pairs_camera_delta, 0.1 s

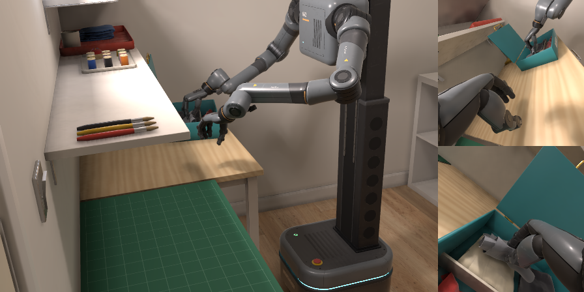R -134 -139 2263, -19 92 35, -97 -12 -20, 0, tips 16 38 124, 24 53 125, 6 54 127, -13 48 121. L -20 -31 1831, -12 83 54, 70 46 -55, 40, tips 17 -18 124, 26 -75 125, 6 -75 124, -15 -76 121. Base. Camera 1581, -6 -92 -38

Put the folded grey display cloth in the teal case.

R: position x=+2 y=+9 z=+3 rotation rx=+0.6 ry=+1.0 rz=-2.5 grip=+1 thumb thumb_x=+5 thumb_y=+29 thumb_z=-13 index index_x=-1 index_y=-16 index_z=-7 middle middle_x=+0 middle_y=-13 middle_z=-6 ring ring_x=+0 ring_y=-1 ring_z=-1 | L: position x=+0 y=+0 z=+0 grip=+1 thumb thumb_x=+0 thumb_y=+1 thumb_z=+0 index index_x=+0 index_y=+0 index_z=+0 middle middle_x=+0 middle_y=+0 middle_z=+0 ring ring_x=+0 ring_y=+0 ring_z=+0 | base forward=+0 left=+0 turn_left=+0.0
